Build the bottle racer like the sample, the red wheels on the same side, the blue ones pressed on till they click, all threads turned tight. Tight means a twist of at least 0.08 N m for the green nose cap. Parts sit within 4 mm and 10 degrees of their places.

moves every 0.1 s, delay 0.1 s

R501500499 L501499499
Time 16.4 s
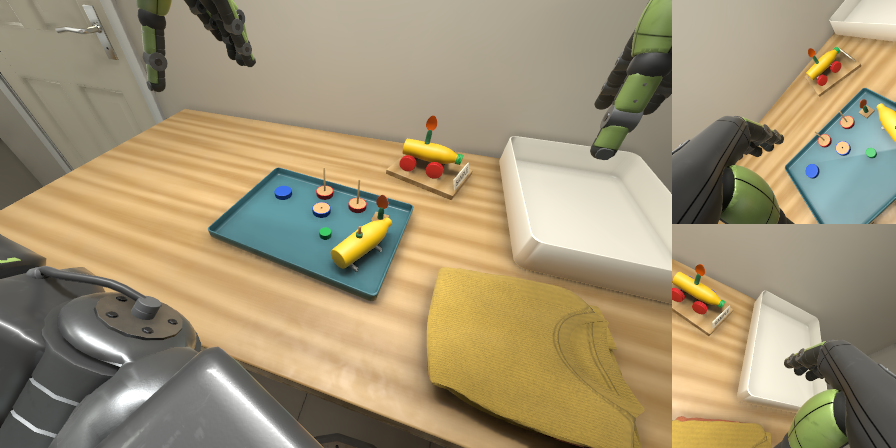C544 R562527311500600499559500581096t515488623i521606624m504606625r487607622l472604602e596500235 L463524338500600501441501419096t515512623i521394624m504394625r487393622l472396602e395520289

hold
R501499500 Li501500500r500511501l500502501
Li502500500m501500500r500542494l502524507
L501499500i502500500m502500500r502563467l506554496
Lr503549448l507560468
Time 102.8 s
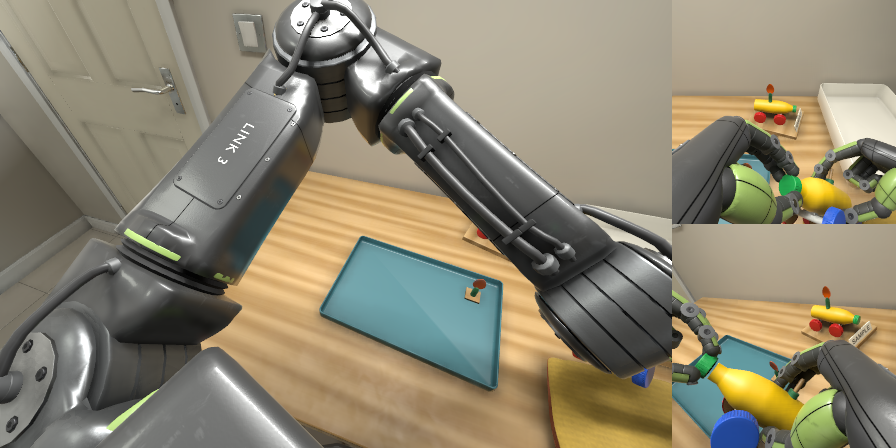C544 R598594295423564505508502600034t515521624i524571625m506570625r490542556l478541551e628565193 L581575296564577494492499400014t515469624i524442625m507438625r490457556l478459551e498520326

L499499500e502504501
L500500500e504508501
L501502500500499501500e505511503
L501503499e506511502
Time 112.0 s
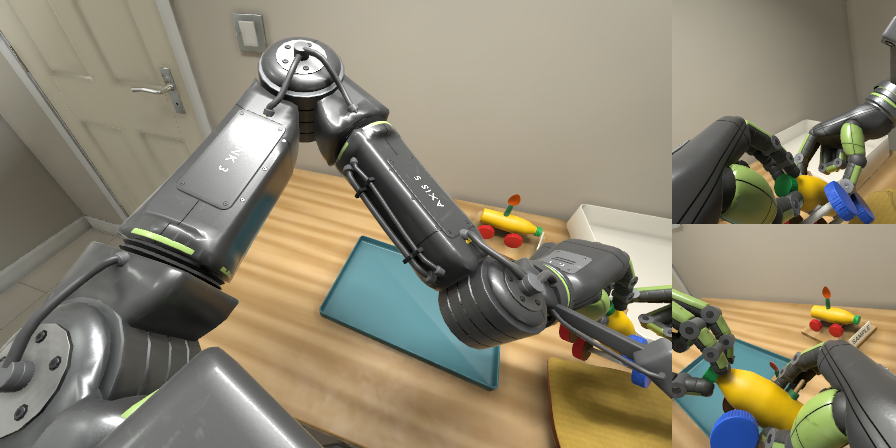C544 R598593295423564505508502600034t515521624i523571625m506570625r490543556l478542551e628565192 L583578295566575497435556449013t516468623i524443625m505438625r490460563l479460557e487529336

L498500499532538496500t501479493r500500497
L498500500532537495500r500500497l500500498e470505510
L498500500532538495500r500500497l501499498
L498500500532538496500
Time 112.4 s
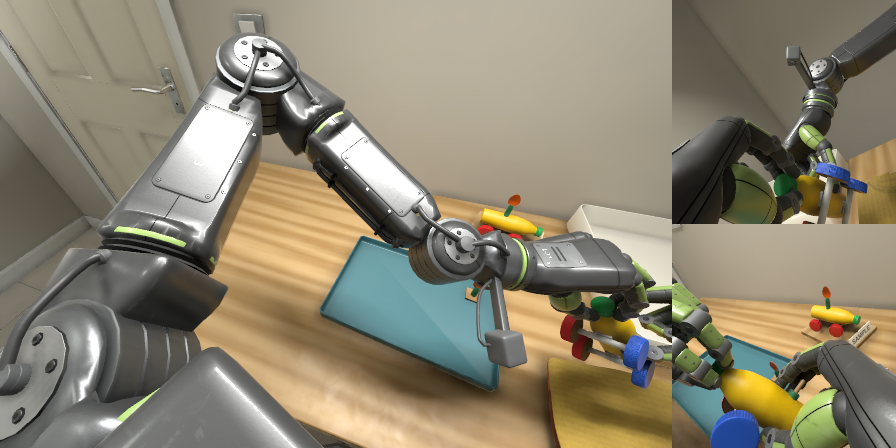C544 R598594295423564505508502600034t515521624i523571625m506570625r490543556l478542551e628565192 L583578294568573496428568512012t516468624i524444625m506438625r490460560l479460555e477530338

L498500500532537496500t500478492i497510497r500499497l500499498
L498500501532537496500
L498501502532537496500
L498501502532537496500i498510496r499499499l500499499
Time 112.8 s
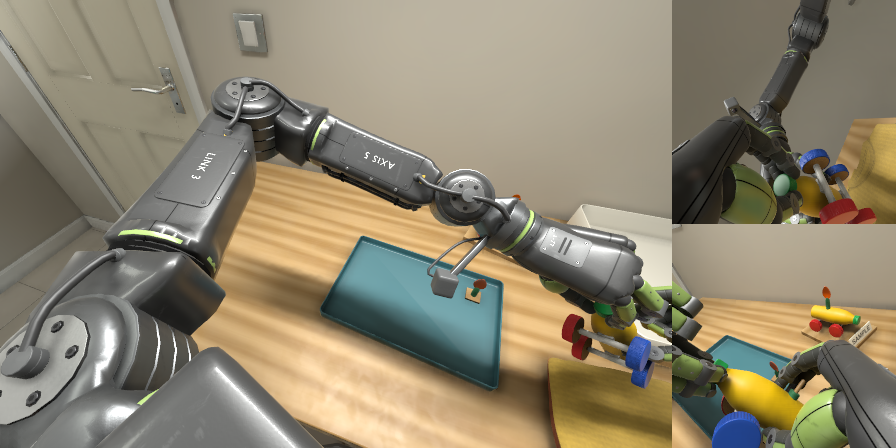C544 R598593295423564505508502600034t514521624i523571625m506570626r490543556l478542551e628565192 L583578295569572494456548576012t515468624i524444625m506438625r490459557l479459552e471542342

L499500501531538496500
L500499500531538496500
L500498499532537496500m500512495r500498499l500500499
L499498499533537496500
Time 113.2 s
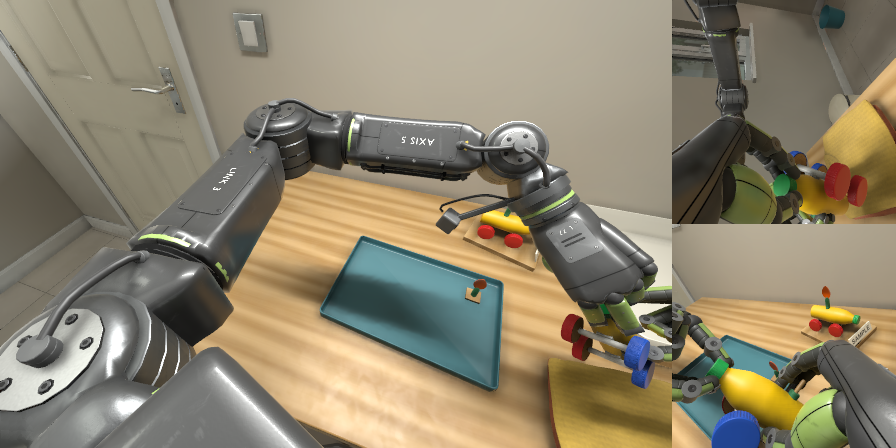C544 R598594294423564505508502600034t514521624i523571625m506570626r490543556l478542551e628565192 L583579296569572491509505600012t515468624i524445625m506438625r490458556l478458551e481549341

L499498499533537496500
L500498499532537496500
L500498499527532497500
L499498499515517499500
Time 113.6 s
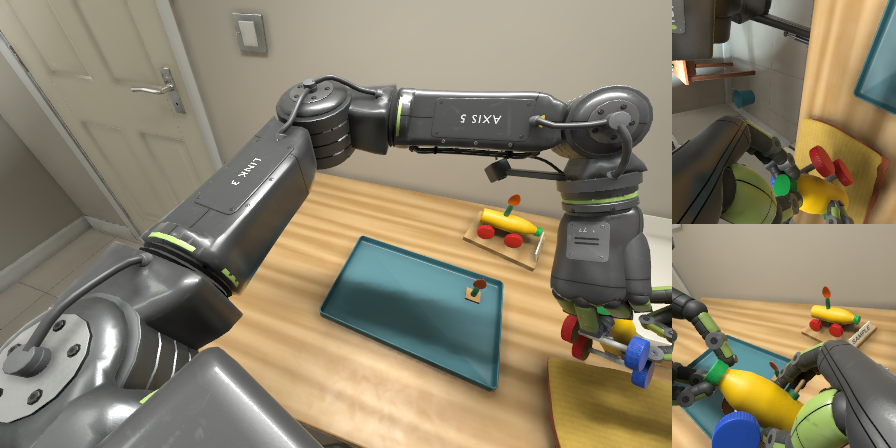C544 R598594294423564505508502600034t514521624i523571625m506570626r490543556l478542551e627565192 L583579296567574488560456567012t515468624i524445625m507438625r490457556l478458551e497538334

L499499498505505500500
L498499499
hold
hold
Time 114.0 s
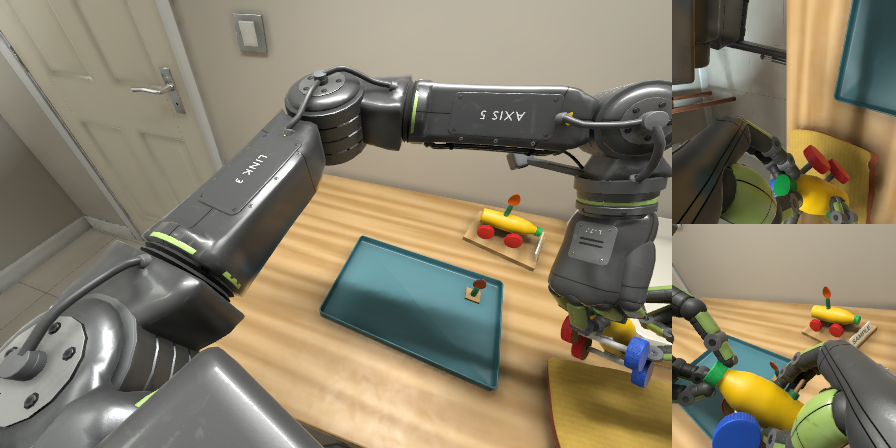C544 R597593295423564505508502600034t514521624i523571625m506570626r490543556l478542551e628565192 L583579296566574489563454563012t515468624i524445625m507438625r490457556l478458551e498537333

L499498498502503500500
L500498499515517498500
L500498500525529496500
L500498500519522497500
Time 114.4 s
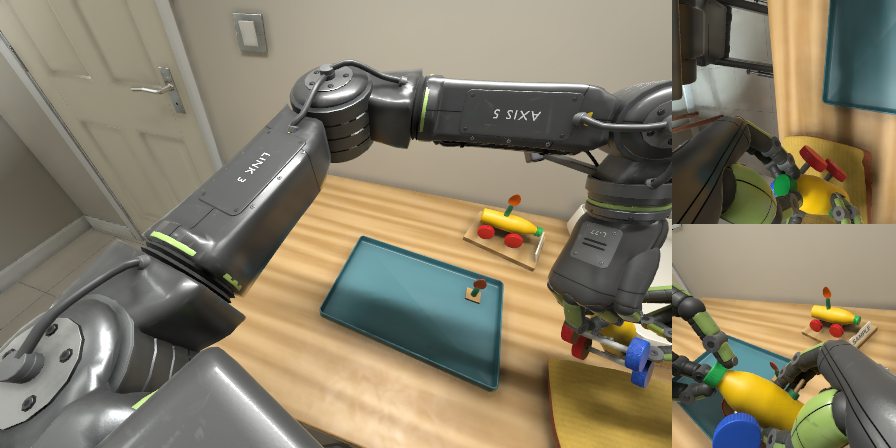C544 R598593294423564505508502600034t513521624i523571625m506571626r490543556l478542551e628565192 L583579296565575488573442537012t516468624i524445625m507438625r490457556l478458551e501533329

L499498500508508499500
L498499500
hold
hold
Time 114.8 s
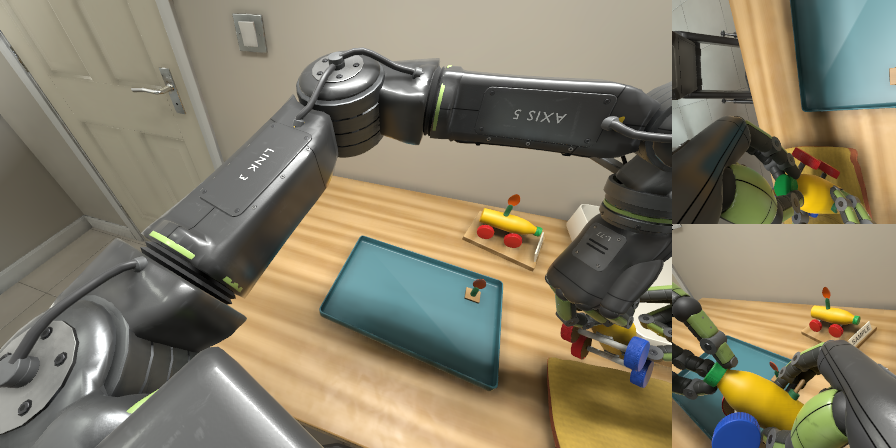C544 R598593295423564505508502600034t514521624i523571625m506570626r490543556l478542551e628565192 L583578296565575489575440528012t517468624i524444625m507438625r490457556l478458551e502531328

Rt505529492m500487496
hold
L499498498
hold
hold
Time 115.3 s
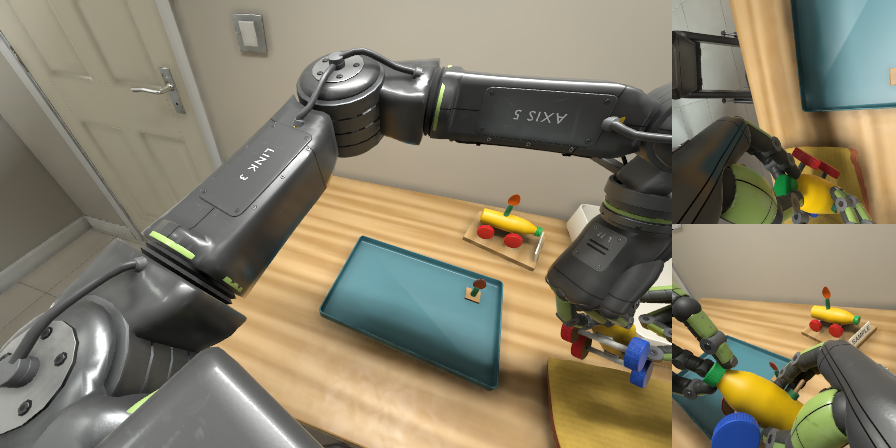C544 R598593295423564505508502600035t514521625i523570625m507570626r490543556l478542551e627565192 L583578296565575489575440528012t517468624i524444625m507438625r490457556l478458551e502531328

hold
L499499500510512499500
L499498500518521498500
Rt506530491 L499498499514515498500t498478492i497509496m499512494
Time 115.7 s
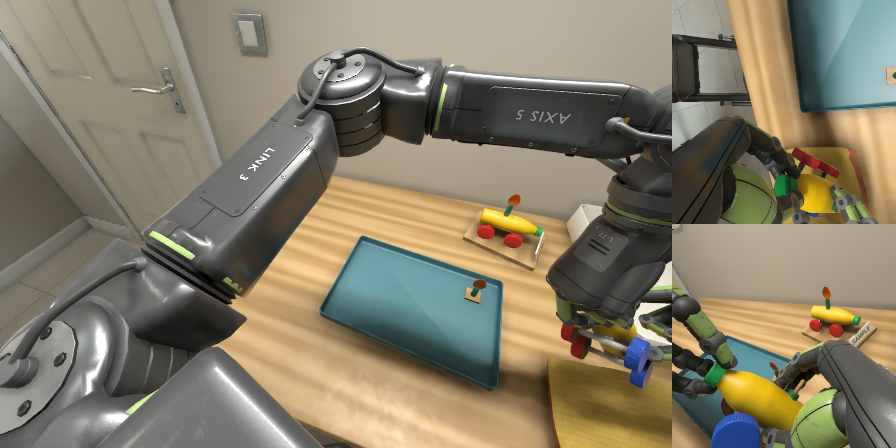C544 R598594295423564505508502600035t514521625i523570625m507570626r490543556l478542551e628565192 L583578296564576489577437513012t517469624i524444625m507439625r490457556l478458551e504529326

L499499499505506499500
hold
hold
Lt495478492m500510495
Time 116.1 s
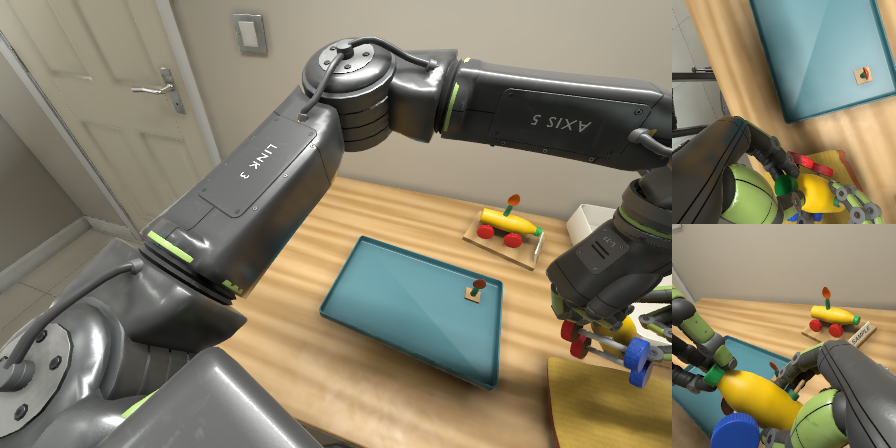C544 R597594295423564505508502600035t515521625i523570625m507570626r490543556l478542551e627565192 L583578296564576489577436501012t518469624i523443625m506439624r490457556l478458551e504528326

hold
L499499499502502500500e501495497
L499498499507508499500
L499498499510511498500
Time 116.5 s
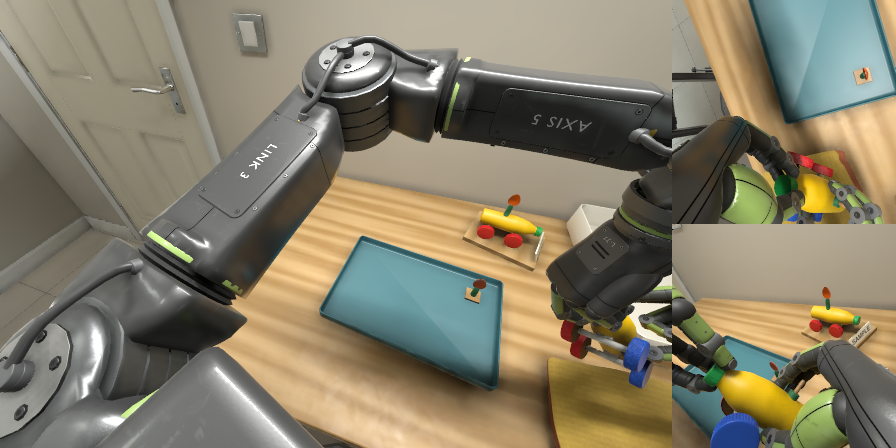C544 R598594295423564505508502600035t515521625i523570625m507570626r490543556l478542551e627566192 L584578296564576489577436500012t518468624i523443625m506439624r490457556l478458551e504527325

L498499499507507499500t494479492
hold
L499499500500501500500
Li499507498m500512495
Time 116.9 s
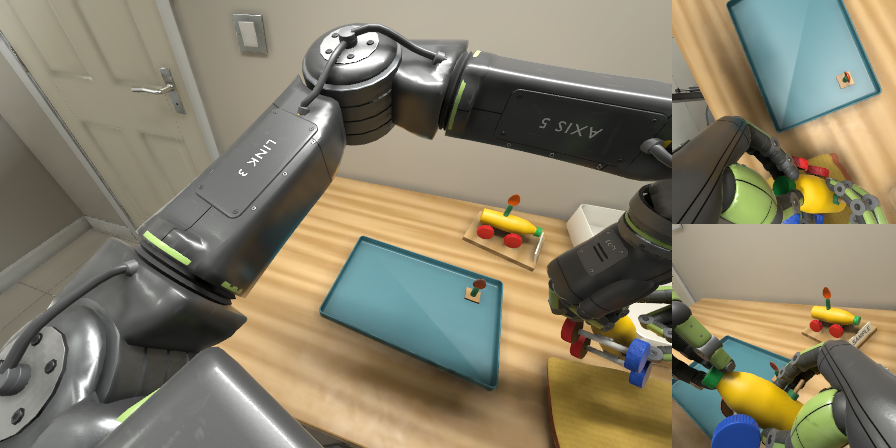C544 R597594295423564505508502600034t514520625i524570625m507570626r490543556l478542551e627566192 L584578296564577490575436486011t516468624i523446624m506438624r490457556l478458551e505525324

L498499499
hold
L499498499505506499500
L499498499514516498500
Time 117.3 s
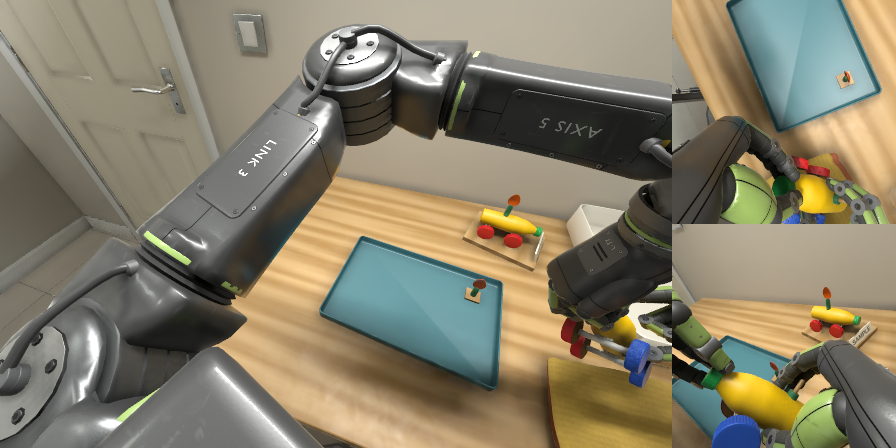C544 R597594295423564505508502600034t514520625i524570625m507570626r490543556l478542551e627566192 L584578296563577490575436486010t516467624i523446625m507438625r490457556l478458551e505525324

L499498499516518498500t495480492i499505498m499513494
L499498499509510498500
Rt509530491i498487497 Lt495482493i500501500m499517492
hold
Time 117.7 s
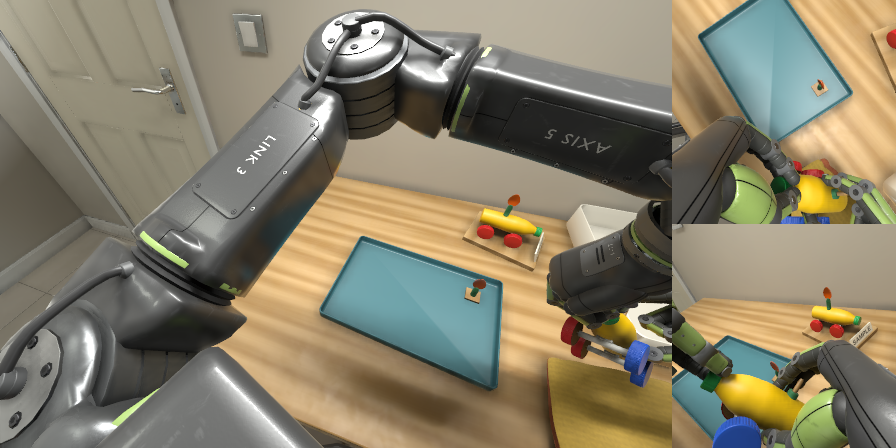C544 R597594295423564505508502600034t513520625i524569625m507570626r490543556l478542551e627566192 L584578296563577491569439462006t516464623i522451623m506437625r490457556l478458551e505522322

hold
Lt495484494m498516493
L498499498t497493498m499507498
Lt500501500i500499500m500499500
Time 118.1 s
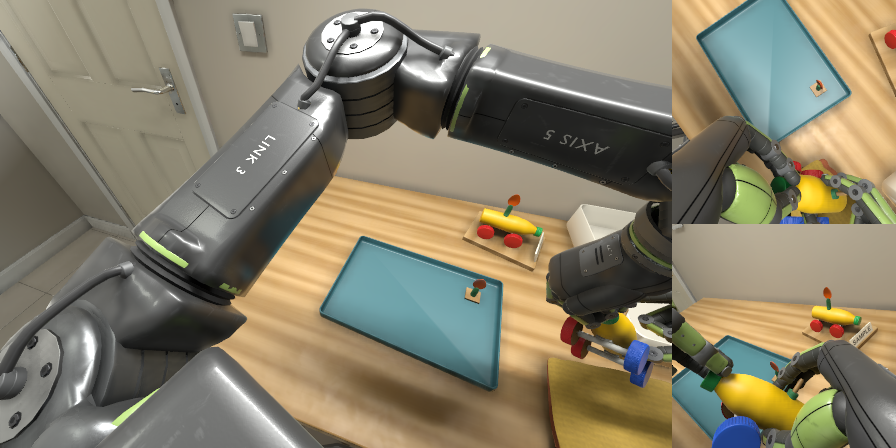C544 R597594295423564505508502600034t514520625i524569625m507570626r490543556l478542551e627566192 L584578296563577491569439462006t516464623i522451624m507437625r490457556l478458551e505522322

Lt500502500i500497500m501498500
Lt500504499i500495500m501496499
Lt499509500i501484501m500493499r500501502l500501501
Lt499508501i501481501m499493499r500502506l501502505
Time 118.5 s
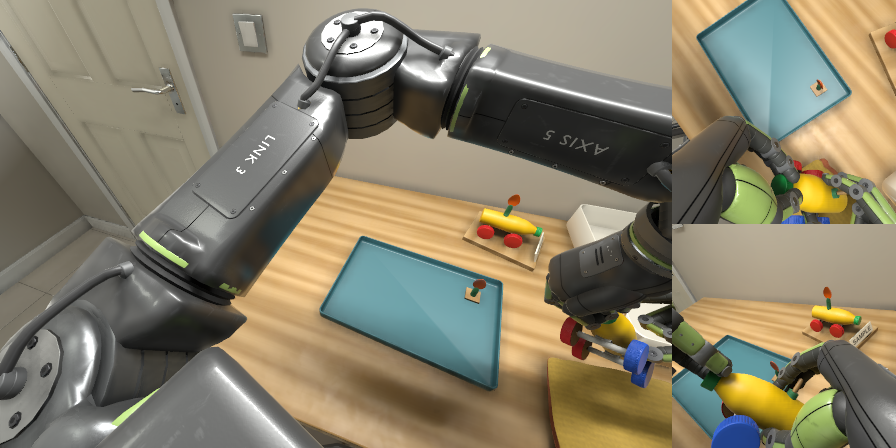C544 R597594294423564505508502600035t514520625i524570625m507570626r490543556l478542551e627566192 L584578296563577491569439461015t516468623i523446624m508431625r490457556l478458551e505522322

L498499498t499498502i501499502m498500500r500503510l501502509
L497500498t499496501i500498501m499500500
L497500498500500500500t500494501i500498500m500499501
Lt500494500m500498500
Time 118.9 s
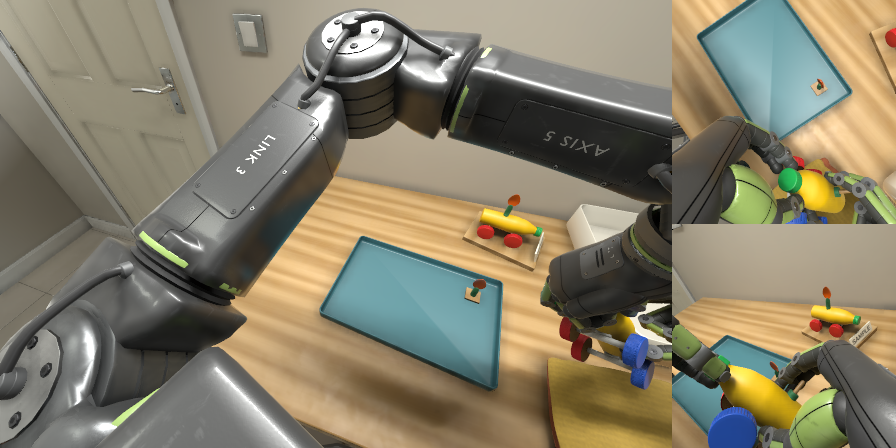C544 R598594295423564505508502600035t518521625i523571626m507569626r490543556l478542551e627566193 L584578295563577491569439461024t515470625i524435626m506428625r490460565l479461559e505522322

L498499499
Rt501530491i499485496m499489496 Lt500494500
Lt500495500
Lt500498499i499502499
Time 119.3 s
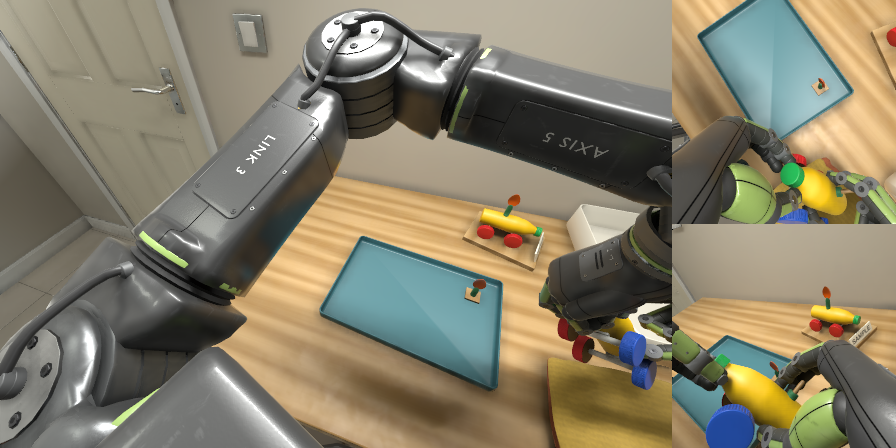C544 R597594295423564505508502600034t519521625i523571626m507569626r490543556l478542551e628566193 L583578295563577490569439461022t515465625i524430626m506426625r490460566l479461560e505522322

L499498500506506499500t501494497i499506499m500503499r500500499l500500499
Rt500529491 L499498500519522498500t501488495i499509498m500506498r500500497l500500497
L498498499525529497500t502483494i499510498m500508498l501500497
L498498499516518498500i499511497r500500497
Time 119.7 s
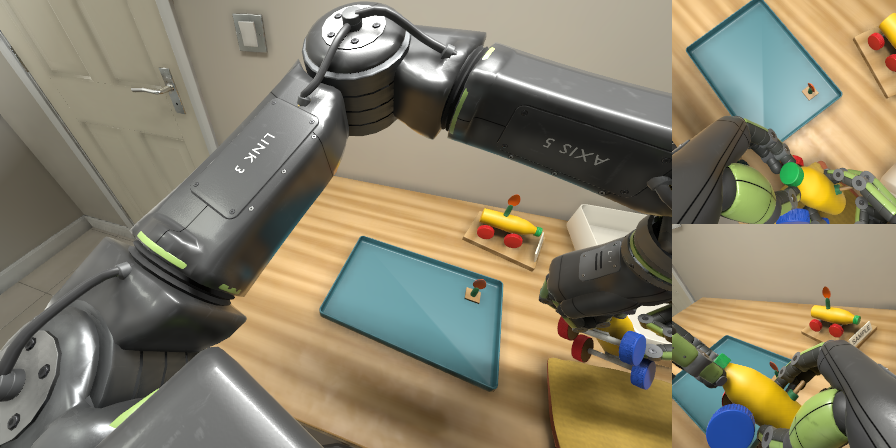C544 R597594295423564505508502600034t519521625i524571626m506569626r490543556l478542551e627565192 L583578295563578491557447438016t515462624i524431625m506430624r490460564l479461558e505519320

Rt499529491 Lr500500497l501499498
Lt502486495i499513497m500502500l500500498
Rt497529491 Lt502484493i499514496m500503499r500500497l500500498
Lt503484493i498513496m500503499l500500498
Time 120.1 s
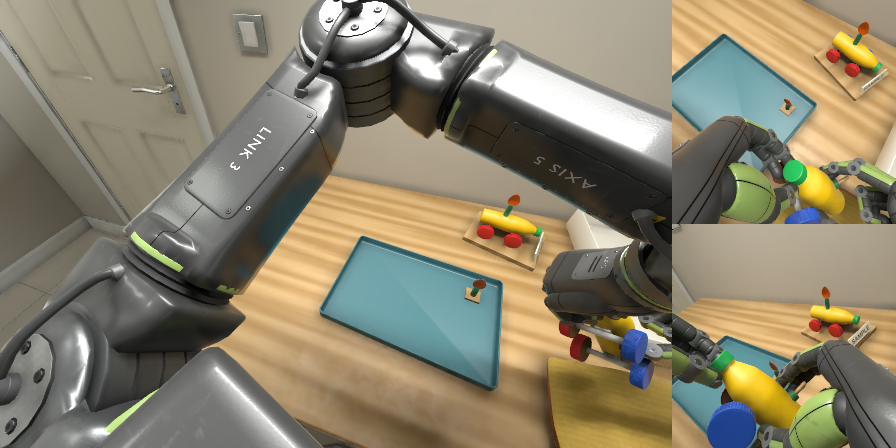C544 R598594295423564505509502600034t519521625i523572626m506569626r490543556l478542551e628565193 L583578295562578492550452428009t514457623i524433625m506435623r490460561l479460555e505518320

Lr500499497l500499498
L498499499504504499500t503490496i499506499m500502500l500499498
L498499499509511498500t502499501i500501501m500499501r500499498l500499498
L498499500509511498500t502505503i500499501m500497502r500499498l500499498
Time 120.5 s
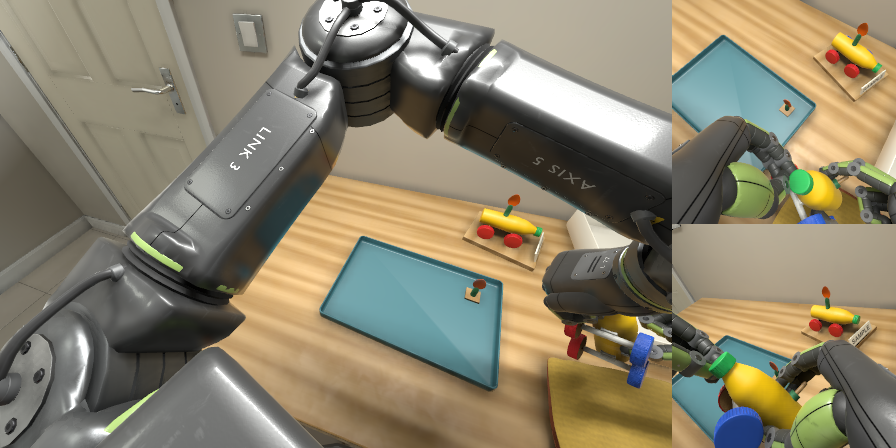C544 R598594295423564505508502600034t515522624i524571625m506571626r490543556l478542551e628565193 L583578295563578493549454426000t514446618i523441623m506437622r490460558l479459553e505518320

Lt501511506i501494502m500500503r500500509l501502507
Rt502528492m500486495 L499499499501501500500i501495501r500501509
Lm500504500
Lm500506500l500500502
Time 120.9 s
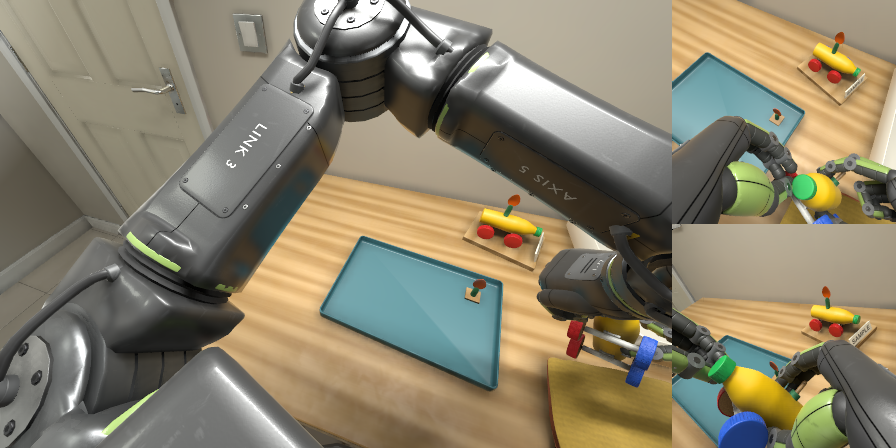C544 R598594295423564505508502600034t512522624i524571625m507572627r490543556l478542551e628566193 L583578295563577493541459418003t514453623i524436625m506436626r490460564l479461558e504517320

hold
L498499500m500505500
Rt506528491i498486496m499485494 L498498500m500506500
Lm500506500
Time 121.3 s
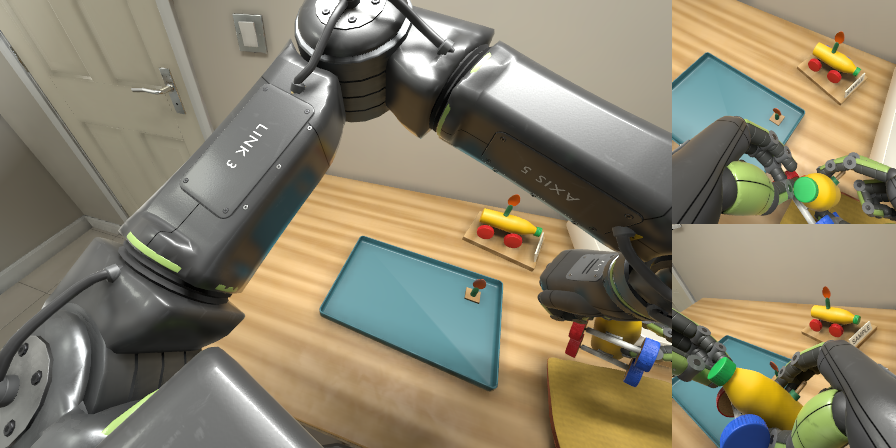C544 R598594295423564505508502600034t512522624i524570625m507571627r490543556l478542551e628566193 L583578295563578493541459418002t514455624i524435625m506442626r490460566l479461559e504516319

Lm500506499
Lt501496498i500503499m500503498
R499499500500500500500 Lt502487495i499508498m499506496r500499498l500499498
Rt506529492 L497497500t503481491i498510497m499509494r500500497l501500497
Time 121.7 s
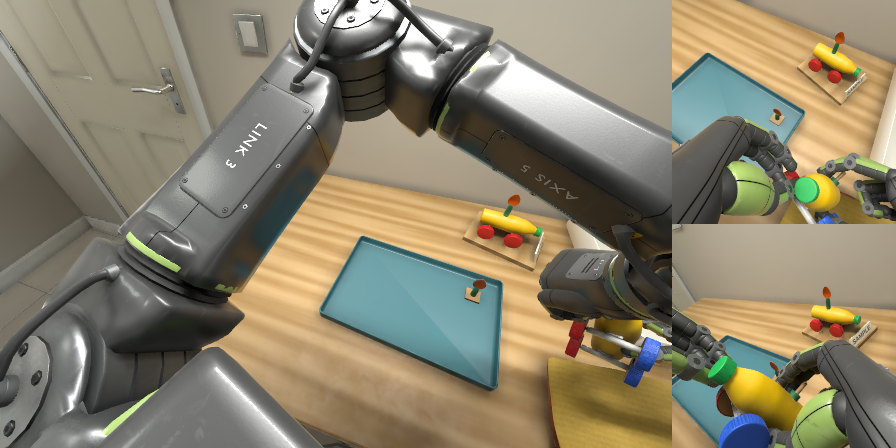C544 R598594295423564505508502600034t513521624i524570625m507571626r490543556l478542551e628566193 L583578295563578493541459418000t514456624i524436625m507446626r490460566l479461559e504516319

L494494501t501491496i499503499m499506497r500500497l501500497
L493491502t500506502i501500502m500504500r500500502l500500502
L493491502i501500502m500503501
L494494501i501502501m500503500
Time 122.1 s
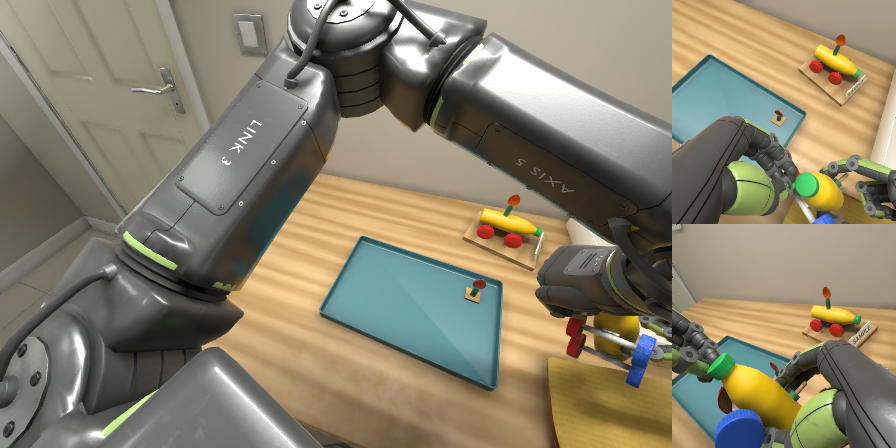C544 R598594295423563505508502600035t515521624i524571625m507570626r490543556l478542551e628566193 L581576295563577493541459418000t515454623i523441625m506447626r490460565l479461558e502515320

L497497500i500505500l500500501
Li500506500m500502499
Li500506500
Lt500499500i500501500m500503499
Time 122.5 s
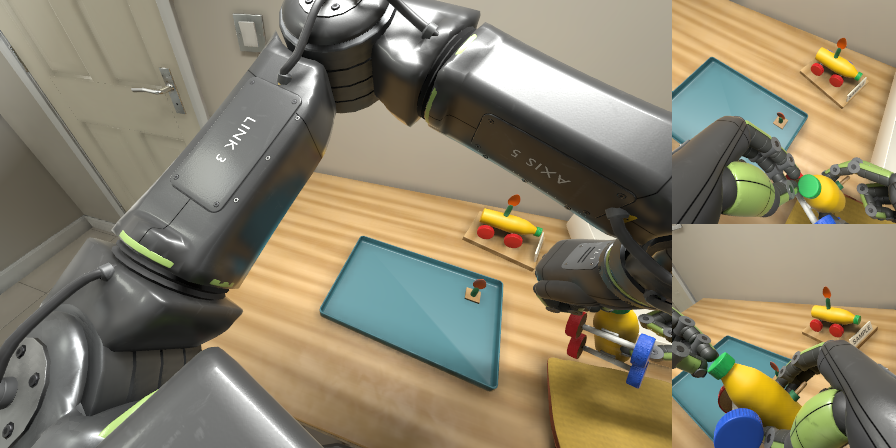C544 R598594295423563505508502600035t516521624i524571625m507570626r490543556l478542551e628566193 L581575295563578493541459418000t515457624i524446626m506448626r490460566l479461560e502515320

L498499499499499500500t500497499i499501499m500503498r500500499l500500499
L498499500496496501500t500504500i500495500m500496500
L499499500491490501500t500517501i501485501m500483500r499500500
L500501500480477502500t500526500i500478500m501477500r500500501l500500501
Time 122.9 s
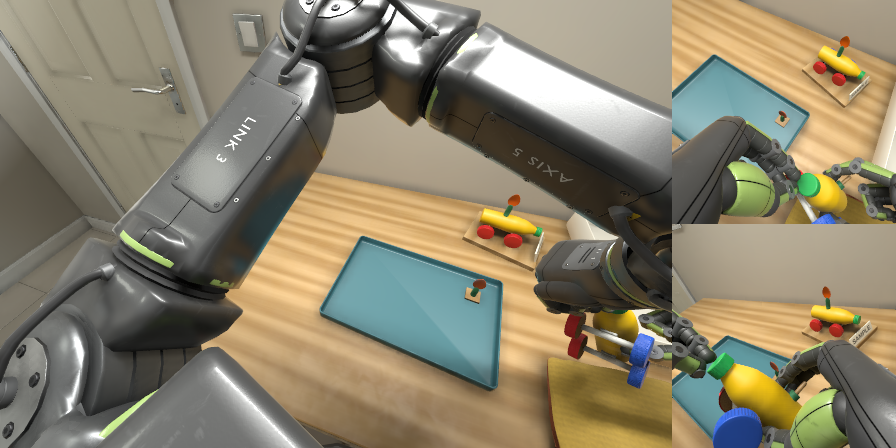C544 R598594295423563505508502600034t516521624i523571625m507570626r490543556l478542551e628566193 L580575295562578492543458420000t515457624i524445625m506448626r490460565l479461559e502515320

L501503500470465504500t500522500m500480500r500500501
L501503501465460505500t500512499i499490499
L501503501464459504500
R498498500 L500503500465460504500i500499500m500499499
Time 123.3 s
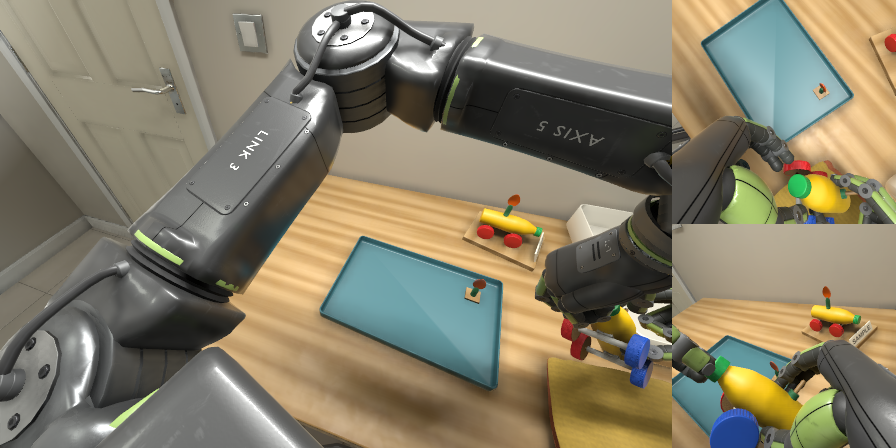C544 R598594295423564505508502600035t516521624i523571625m507570625r490543556l478542551e627566193 L581576295563577490572437469044t515482625i524424625m507423626r490460566l478461560e503522324

Rt501529491i499486497 L500503500465460504500
L500503500465460504500
L500503500467462504500e483524518
L499501500480477503500
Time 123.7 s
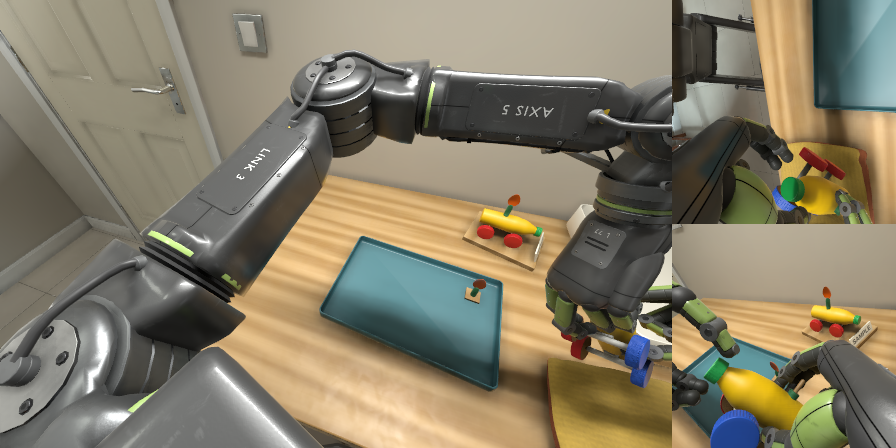C544 R597594295423564505508502600034t515521624i524571625m507570625r490543556l478542551e627566193 L582578295565575489569447549046t515484624i524423625m507423625r490460566l478461560e499534331

L499500499493492501500
L499499498
hold
hold
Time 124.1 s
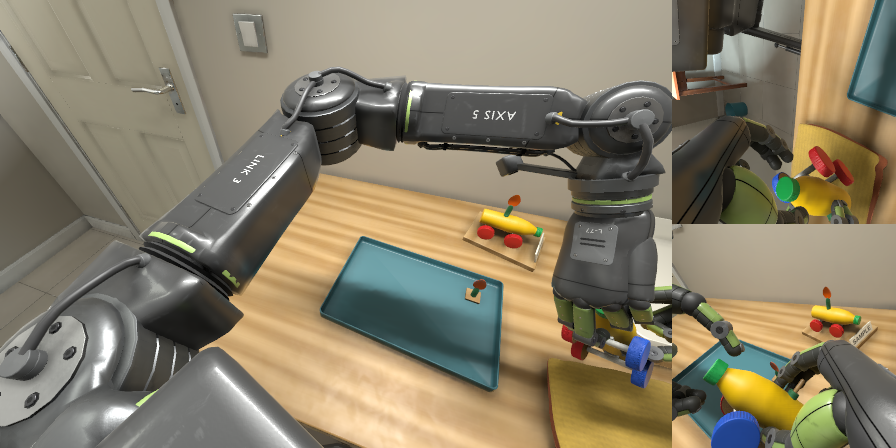C544 R598594294423564505508502600034t515521624i524571625m507570625r490543556l478542551e628566192 L583578295566574489557460571046t515484624i524423625m507423625r490460566l478461560e496537334

hold
L499497500503498503500t500495500i500505500m500504500
L501496500506497505500
L501497499505498504500t500495500i500505500m500504500
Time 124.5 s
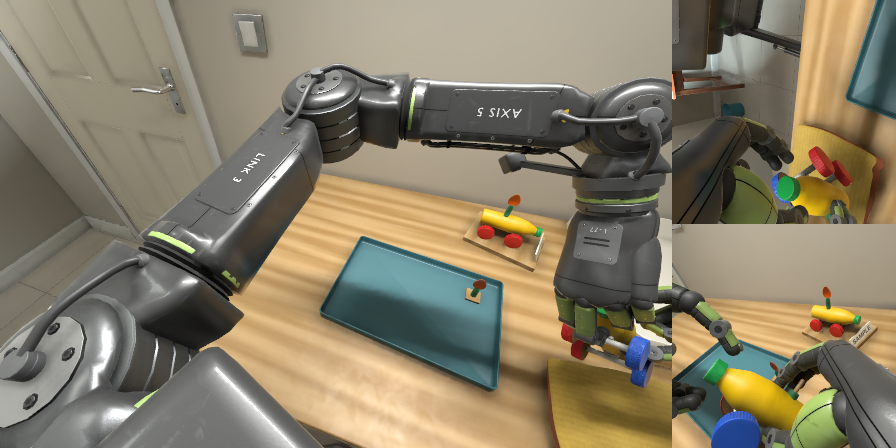C544 R598594295423564505508502600034t515521624i524571625m507570625r490543556l478542551e628566192 L583578295563577493558459571039t515480624i524427625m507426625r490460566l478461560e498535332

Lt500496500i500505500m500504500
Rt504529491m498487495 L498499500500499500500t500497500i500505500m500504500
Lt500497500i500505500m500504500
Lt500497500i500505500m500504500
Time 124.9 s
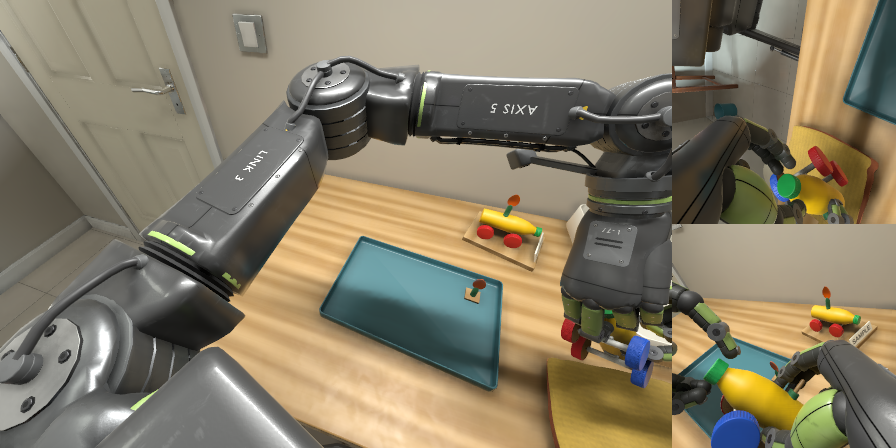C544 R598594295423564505508502600035t515521624i524571625m506570625r490543556l478542551e627566193 L583578296562578495557459571031t515477624i524432625m507430625r490460566l478461560e499534332

Lt500496500i500505500m500504500
Lt500496500i500505500m500504500
Lt500496500i500506500m500504500
L498499500t500496500i500506500m500504500
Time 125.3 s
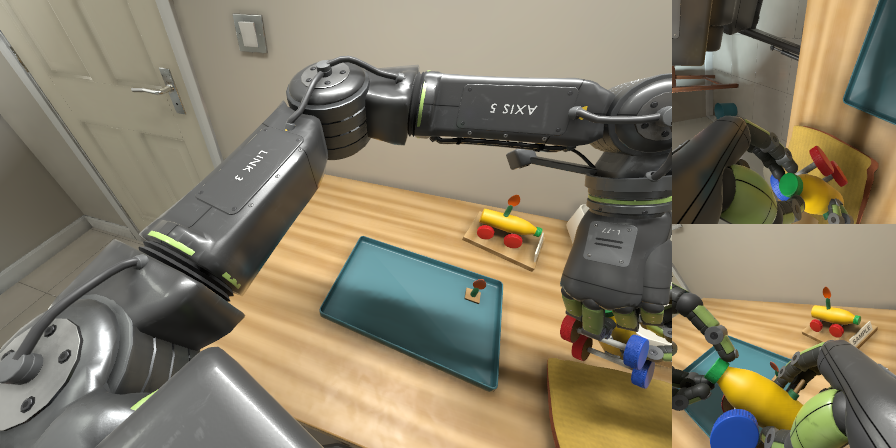C544 R598594295423564505508502600034t516521624i524571625m506570625r490543556l478542551e628566192 L583578296562578495557459571021t515473624i524438626m506435625r490460566l478461560e499534332

L498499500501502500500t500501500i500501499m500504500
L498499500509512499500m500504500
L499499500516520498500m500504500
L499498499512515499500m500505500
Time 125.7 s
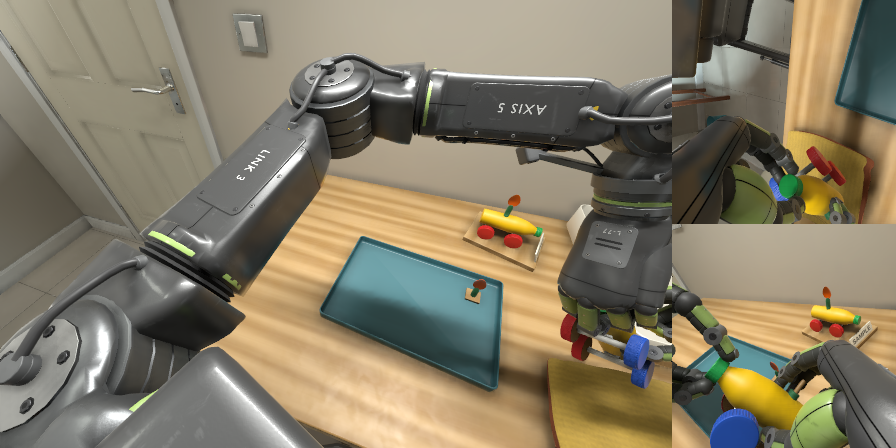C544 R598594295423564505508502600034t516521624i524571625m505570625r490543556l478542551e628566192 L583578296562578495565452560020t515474625i524439625m506440625r490460566l478461560e500533330

Rt502529491 L499498500t500490498i499503499m500502499r500500499l500500499
Lt501482495i499507498m499504497r500500497l501500497
hold
Lt501484496i499508498m500507497r500500497l501499497
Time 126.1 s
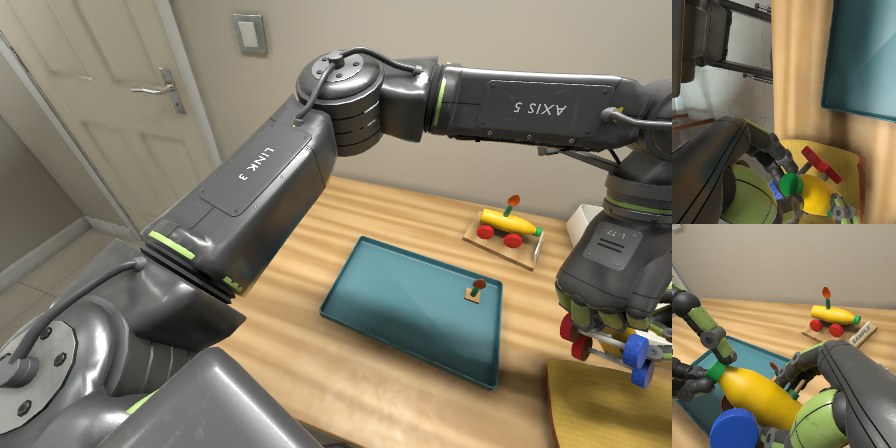C544 R598594295423564505508502600034t516521624i524571625m505570625r490543556l478542551e628566193 L583578296562578495569448550015t516470624i524439625m506441624r490460564l479461557e502531328

Li498509497m500507497r500500497
Rt501529492m500487496 Lt501487496m500506497l500500498
Lt500494498i499504499m500503499r499500500l500501500
L498499500t500500499i500499500m500499500r500500502l500500501
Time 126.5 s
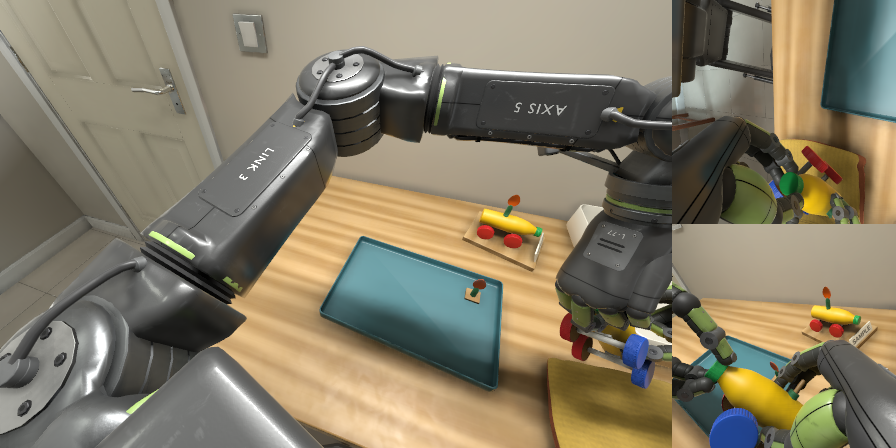C544 R598594295423564505508502600035t516521624i524571625m506570625r490543556l478542551e627566193 L583578296562578495569448550015t516470624i524439625m506441624r490460561l479460555e502531329

L498499501t500502500i501497500m500497500
Lt500504500i500495500m500495500l500500501
Lt500505500i500492500m500492500r500500501l500500501
Li500494500m500492500r500500502l500500502
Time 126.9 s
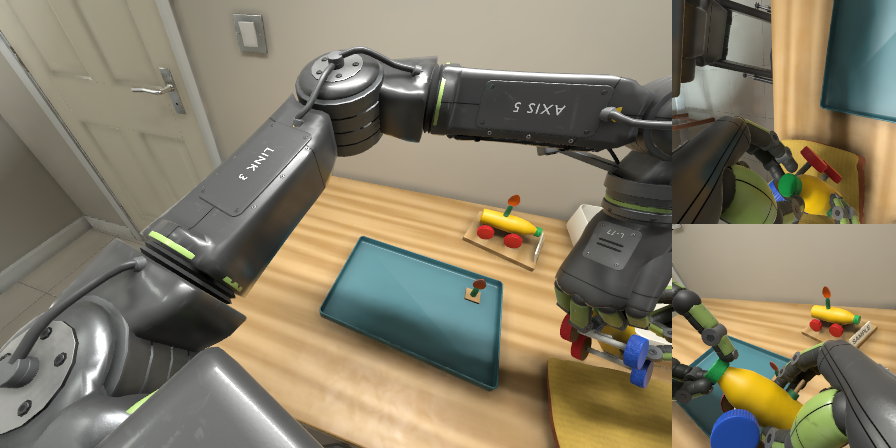C544 R598594295423564505508502600035t515521625i524571625m506570626r490543556l478542551e628566192 L583578296562578495569448550023t515474624i524435625m506437625r490460563l479460557e502531329

Lt500501500i500497500m500495500
Lt500496500i499503500m500503500r500500502l500501502
L498500501i499505500m500504500
L498500502t500496500
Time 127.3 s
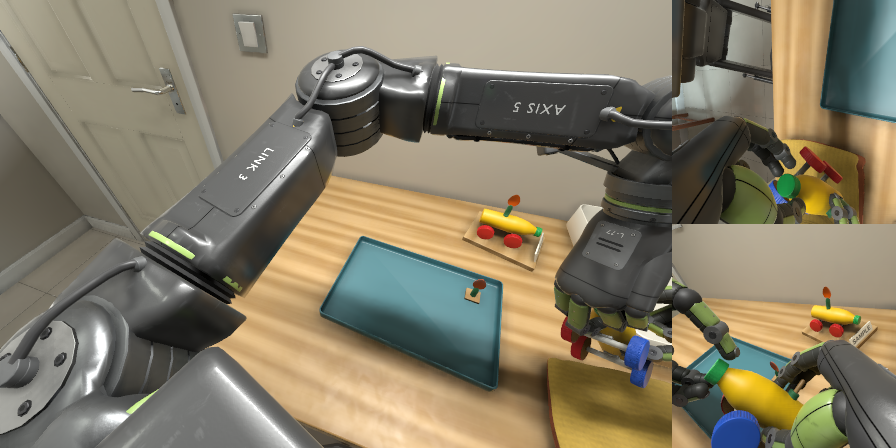C544 R598594295423564505508502600035t515521625i524571625m506570626r490543556l478542551e628566192 L583578296562578495569448550027t515474624i524432625m506433625r490460566l478461559e502531329

Lt500497500i500505500m500504500
L498499500t500497500i500504500
Lt500497500i500505500m500504500
L498499500t500502500i500505500m500499500
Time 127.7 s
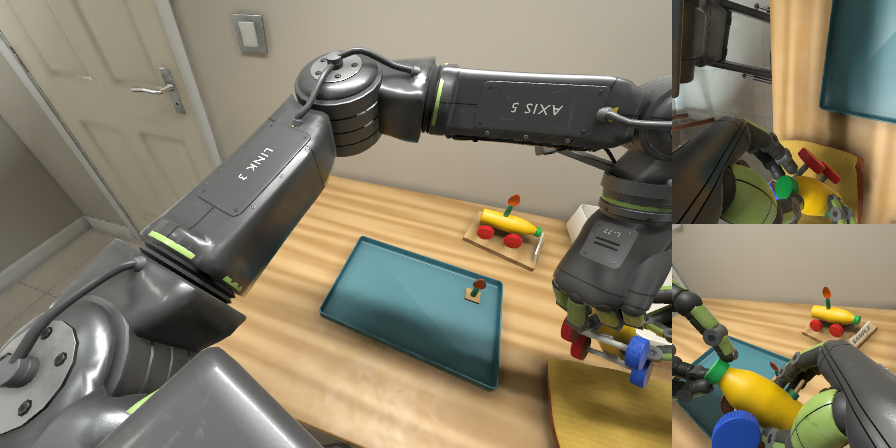C544 R598594295423564505508502600035t515521625i524571625m506570626r490543556l478542551e628566192 L583578297562578495569448550019t516471624i523438625m506436625r490460566l478461559e502531329

Li500505500
L498499500501501499500i500505500
L499499500511514498500i500505500
L499498500524530498500i500505500
